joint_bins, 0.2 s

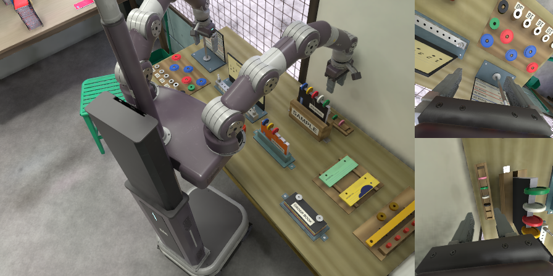R joints 16 60 3 65 0 48 -90, 584 -341 197, 6 -2 -100, -96 29 -6, 46. L joints 9 46 16 78 0 40 -9, 527 265 188, 0 0 -100, 0 100 0, 94. Torso joints 817. Base. Camera -425 -610 1239, 41 42 -81, 60 -79 -11

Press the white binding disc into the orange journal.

128 147 129 114 128 126 128 125 128 128 128 128 128 128 128 255 128 128 128 128
